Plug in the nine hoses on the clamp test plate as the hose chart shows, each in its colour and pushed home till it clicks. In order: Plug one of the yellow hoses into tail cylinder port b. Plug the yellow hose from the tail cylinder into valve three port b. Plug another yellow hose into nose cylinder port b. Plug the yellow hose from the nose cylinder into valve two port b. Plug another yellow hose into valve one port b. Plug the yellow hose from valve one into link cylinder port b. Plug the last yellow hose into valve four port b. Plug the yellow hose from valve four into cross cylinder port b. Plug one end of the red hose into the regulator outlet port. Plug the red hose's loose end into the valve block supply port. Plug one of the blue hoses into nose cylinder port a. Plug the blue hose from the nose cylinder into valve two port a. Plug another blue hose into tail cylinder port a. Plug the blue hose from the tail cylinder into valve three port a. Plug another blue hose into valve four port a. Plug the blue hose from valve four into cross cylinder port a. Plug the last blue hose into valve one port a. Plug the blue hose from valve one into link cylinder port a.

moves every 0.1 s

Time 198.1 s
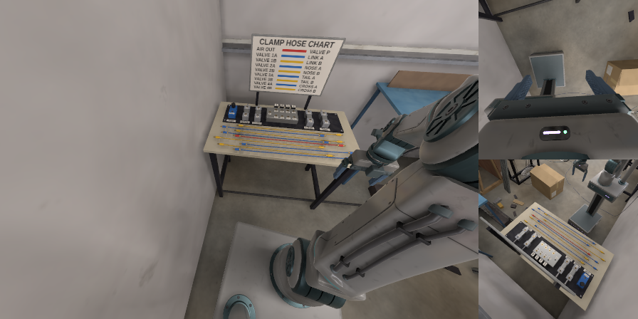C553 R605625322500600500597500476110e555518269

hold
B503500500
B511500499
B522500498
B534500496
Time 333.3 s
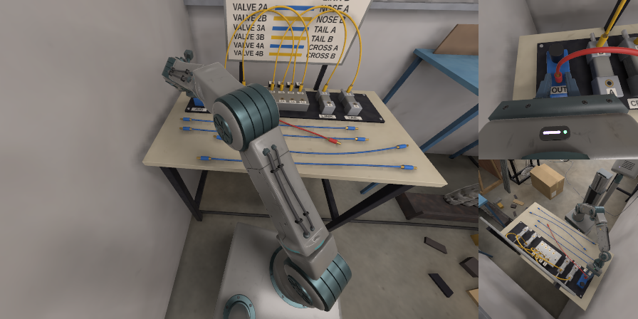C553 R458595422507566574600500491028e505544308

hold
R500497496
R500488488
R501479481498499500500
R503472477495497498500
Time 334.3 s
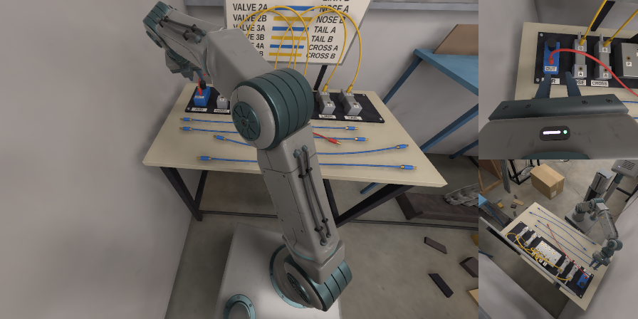C553 R464570403507580559599489504028e514534300

R534477476484491493500
R543488480484492493500
R549498482485492492500
R552506484485492492500
R553508485486492493500
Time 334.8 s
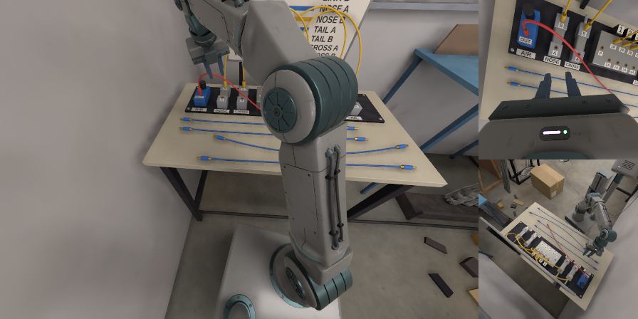C553 R486565392511593536595479524028e526529298

R554508485486492493497
R555508485486492493500
R554508486486492493500
R554508486486492493500
R554508486486493493500
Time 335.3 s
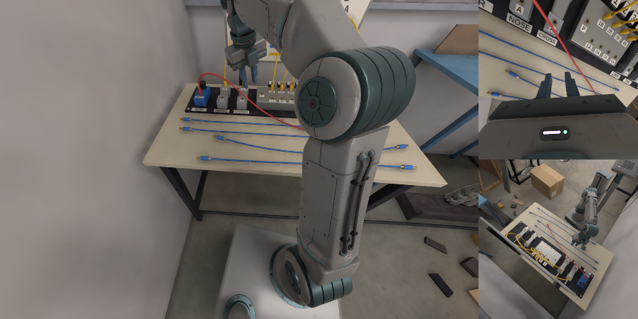C553 R516569384519597514587477544025e536526295

R554508486486493493500
R553508485486492493500
R553508486486492493500
R554508486486493493500
R554508486486493493500
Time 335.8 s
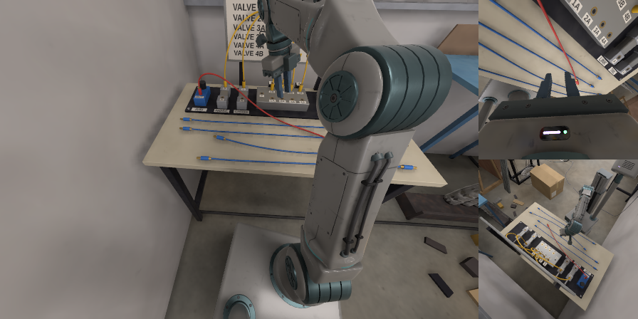C553 R545574376530595492576481562025e543525295

R553511485486492493500
R551516486486492492500
R548523486486492492500
R542530487485491492500
R536536487485491493500
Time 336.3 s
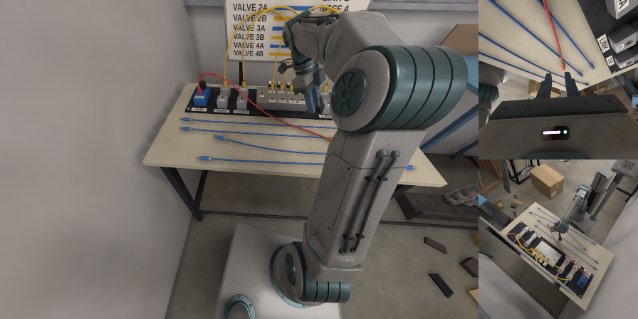C553 R571584368545585473563490577025e547526297

R529541488487492493500
R522536490489494494500
R514526494492496496500
R508515497496497497500
R504507498
